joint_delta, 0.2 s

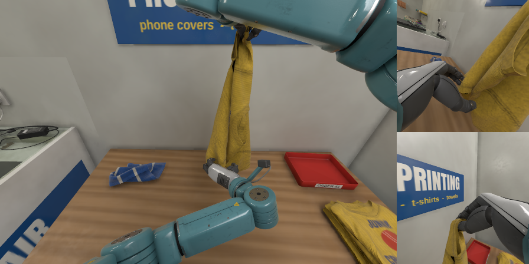R joints 125 8 -86 76 34 -115 126, 612 -121 596, 80 -14 -58, 16 -89 42, 0, tips 15 38 125, 22 49 125, 4 45 124. L joints 52 -18 -70 70 -34 -102 157, 562 -87 203, 88 -24 -42, -26 -97 0, 57, tips 15 -11 124, 21 -82 125, 4 -83 125. Torso joints 328. Base. Head 0 33. Camera 150 0 604, 84 0 -55, 0 -100 0

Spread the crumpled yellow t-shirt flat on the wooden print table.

R500500500500500500501500t505538479i496475486m502490494 L512503486497520495512492t500496500i500505500m500505500 E500501
